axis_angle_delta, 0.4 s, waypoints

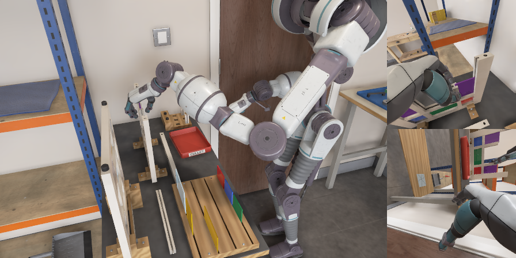R 299 -269 -20, 37 -63 -69, 86 52 -1, 119, tips 21 -14 152, 30 130 154, 6 130 154. L 746 -2 196, 8 -35 -93, -99 -13 -4, 32, tips 30 -31 153, 30 -84 154, 5 -84 154. Base. Camera 643 1110 774, -9 -85 -53, -99 13 -4

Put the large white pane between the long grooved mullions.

right thumb: 0.0 0.0 0.0; index: 0.0 0.0 0.0; middle: 0.0 0.0 0.0
left position: -0.6 0.7 3.3; rotation: 0.96 -0.26 0.05 0.2; gripper: 3.2; thumb: 0.1 0.1 0.0; index: 0.0 0.0 0.0; middle: 0.0 0.0 -0.1
base: 0.0 0.0 0.0
